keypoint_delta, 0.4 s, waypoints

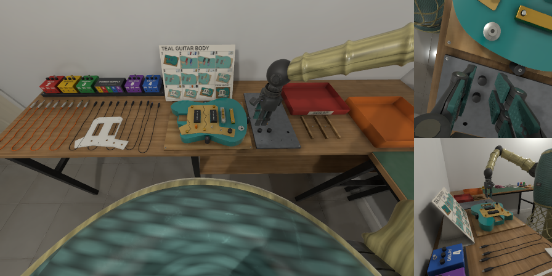R 250 518 472, 0 100 0, -1 0 100, 32. Base. Head 7 55. Camera 636, 0 82 57, 100 0 0

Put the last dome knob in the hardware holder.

R391492474501501498501501498 B500500500 E500500
